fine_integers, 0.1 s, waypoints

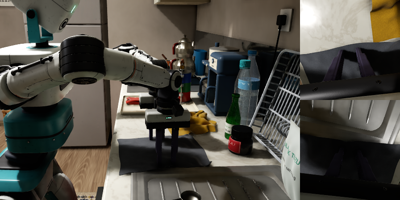R 482 -208 15, 0 0 -100, -100 -7 0, 33. L 466 -19 14, 0 0 -100, 100 7 0, 33. Base. Camera 389 -973 446, 5 96 -29, 100 -5 0
48175,-20798,1486,22946,-21437,-12,3278,46622,-1934,1370,-21397,-22976,15,3341,0,0,0

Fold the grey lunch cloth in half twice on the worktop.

48161,-20780,1186,22948,-21432,-7,3279,46621,-1937,865,-21396,-22973,14,3341,-28,-1,6
